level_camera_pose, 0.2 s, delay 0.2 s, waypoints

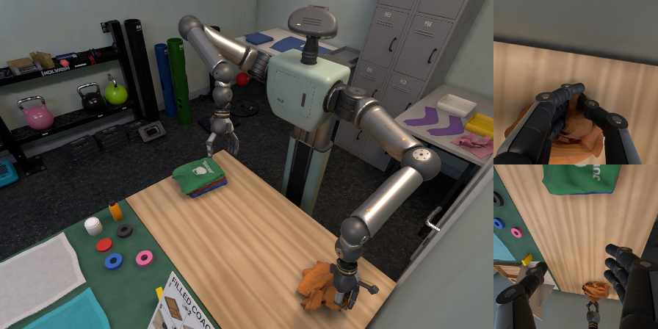R -82 733 907, -2 94 -35, 78 23 57, 91, tips 0 -54 146, 23 54 147, 0 54 147, -23 54 147. L 353 939 395, 14 96 -24, -71 -7 -70, 0, tips 0 11 145, 23 4 145, 0 -6 148, -23 -1 146. Base. Camera 1824, 2 66 75, 100 -3 0
R479683477498594465578523557091t500500500i500500500m500500500r500500500 L588735349514596476429493430000t500500500i500500500m500500500r500500500 B500500500

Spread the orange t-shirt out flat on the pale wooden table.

R480690473507590457577523560111t500489499i500509499m500509499r500509499 L584721353505596471429483431000t500492497m500508497
